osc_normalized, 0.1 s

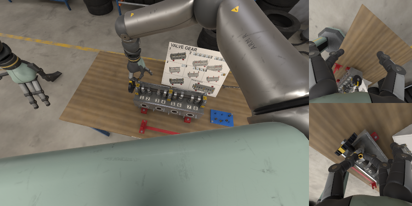R 565 31 217, -1 0 -100, 55 -84 0, 9, tips 0 -14 145, 23 78 145, 0 12 146, -23 81 144. L 490 453 315, 0 1 -100, 99 16 0, 83, tips 0 52 145, 23 -102 130, 0 -49 146, -23 -102 129. Base. Camera 118 -5 780, 44 -6 -90, -13 -99 0

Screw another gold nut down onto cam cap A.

[-0.001, -0.002, -0.015, 0.000, 0.000, 0.000, 1.00, 0.000, 0.000, 0.000, 0.000, 0.000, 0.000, 0.000, 0.000, 0.000, 0.000, 0.000, 0.000, 0.000, 0.000, 0.000, 0.000, 0.000, 0.000, -0.33, 0.000, 0.000, 0.000, 0.000, 0.000, 0.000, 0.000, 0.000, 0.000, 0.000, 0.000, 0.000, 0.000, 0.000, 0.000]
